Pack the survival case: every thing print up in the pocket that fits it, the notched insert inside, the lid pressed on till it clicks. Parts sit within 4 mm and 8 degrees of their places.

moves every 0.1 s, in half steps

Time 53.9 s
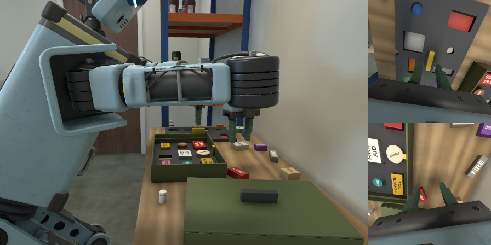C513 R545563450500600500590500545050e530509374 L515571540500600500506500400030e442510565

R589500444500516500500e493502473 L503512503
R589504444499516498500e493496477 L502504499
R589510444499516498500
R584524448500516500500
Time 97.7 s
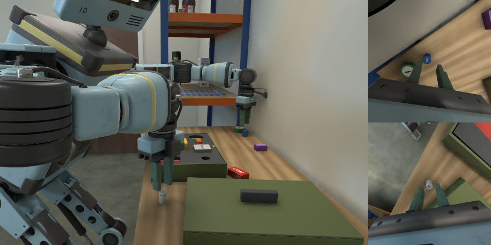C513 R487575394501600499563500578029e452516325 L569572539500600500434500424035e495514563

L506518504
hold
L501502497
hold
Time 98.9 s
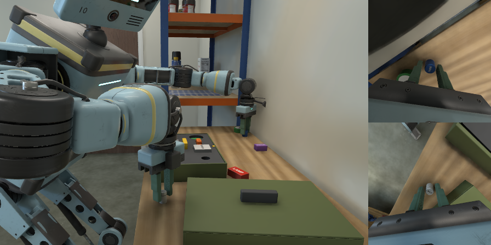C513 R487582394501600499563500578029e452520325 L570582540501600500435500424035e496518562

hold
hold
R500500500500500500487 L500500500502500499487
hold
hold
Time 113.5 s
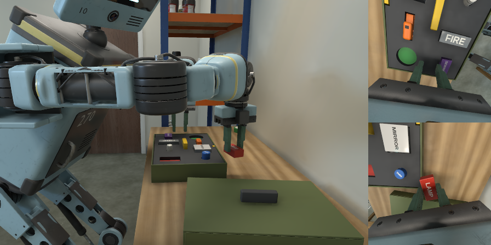C513 R534562430500600499595500532032e487511369 L497565489500600500400500492037e493510566

R440488504500570500500e489490472 L603500519
R436496504500574500500e490494474 L602500524
R434500502501576502500e490498474 L598500530
R436500504501576502500e488494475 L591500536
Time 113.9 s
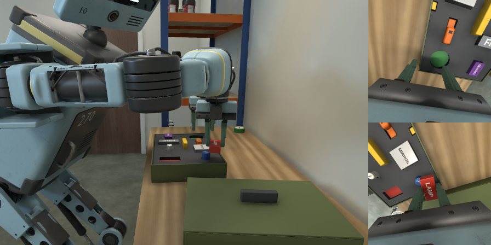C513 R521560431501600499597499478032e485509363 L520566495500600500400500492062e493510567

R434502504501574502500 L589500541
R434500504500574500500 L585500548
R434504504501576502500 L578504553
R437498506501576502500 L573500558
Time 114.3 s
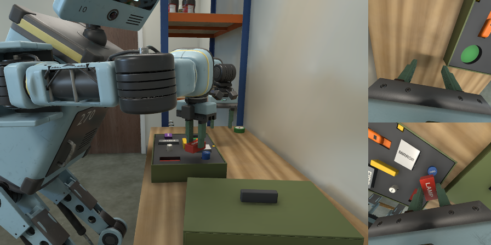C513 R508561432501600499575499434032e482508359 L536566504500600500400500492062e493510567

R436500504501576502500e494492487 L569500564499500498500
R440504502500572500500e495490491 L565500572e494500508
R444508503498564501500e496496495 L558498576e496494508
R459520505501548502500e499504498 L555496581e492496509
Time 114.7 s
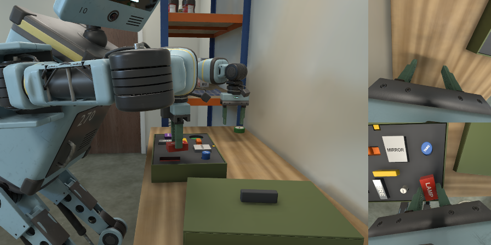C513 R493561433501600499524499403032e481507357 L553565521500600500400500493062e492510569

R473534502501532502500 L549504587e494504508
R487526500500516500500 L546502592499498498500e496500508
R496516501 L539506597
R498508501 L534516598
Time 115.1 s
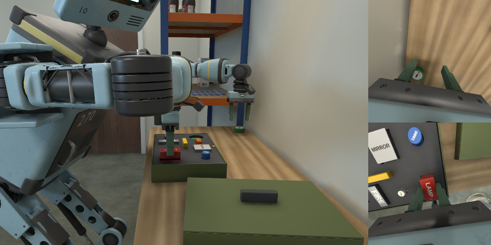C513 R489567433501600499509499400032e482509357 L563566541500600500400500492062e491511570

R500502500501500502500 L528530594
L519540574
R500500500 L511544549
L505532523
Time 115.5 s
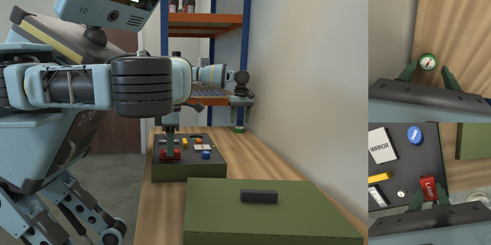C513 R489567433500600500509500400032e481510356 L567574558500600500400500492062e491515571

L502516508
L500506500
hold
L500500500
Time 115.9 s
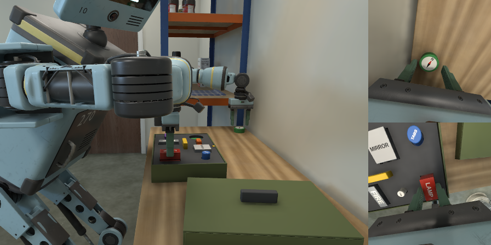C513 R489567433500600500509500400032e481510356 L567577559500600500400500492062e491516571

hold
hold
R500502500 L501508502
R503504501 L501518504
R503508501 L501524502500502500500
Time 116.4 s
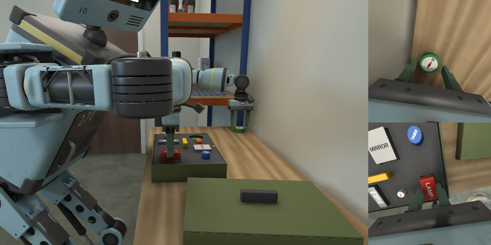C513 R489568433500600500509500400032e482510357 L567579559500600500400500492062e491517570

R500510500498500501500 L500522500
R500512500 L500516500
R500512500 L500508500500500500487
R500510500
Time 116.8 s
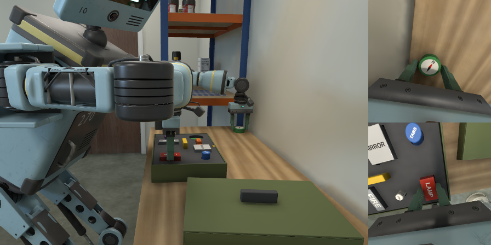C513 R489571433500600499509499400032e482512357 L567582559500600500400500493053e491519570

R500506500
hold
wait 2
R500500500500500500504 L500492500
R500498500 L501480496
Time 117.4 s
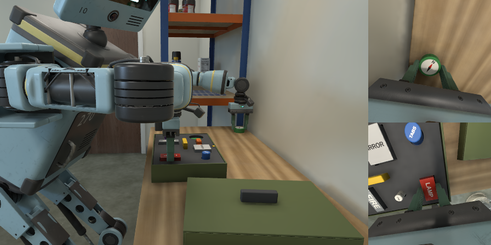C513 R489571433500600499509499400032e482512357 L567582559500600500400500493051e491519570

R499492498 L499462484e501476502
R501482497 L493450466
R511468488 L486444444
R522462478500502500500 L481446422
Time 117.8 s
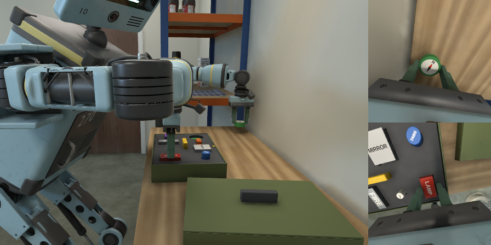C513 R490567432500600499509499400036e481510356 L566571552501600500400501493051e491514571

R540474460500504500500 L473456408
R555490442500504500496 L468470405
R567498432502504499500e472498459 L462484409e504488492
R572500429501506497500 L457494411e504488492
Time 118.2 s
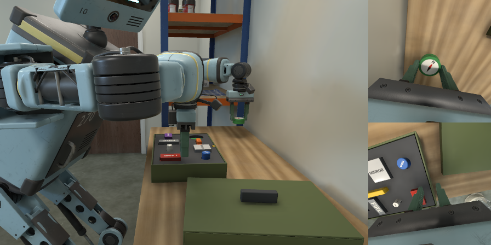C513 R500564423499600499506499400032e476509348 L560564534501600500400501493051e491510570

R573500426499506498500 L450500415
R573500426500506500500 L443502422
R571500427500506500500 L439502427501500502500
R573500426499504498500 L434500431
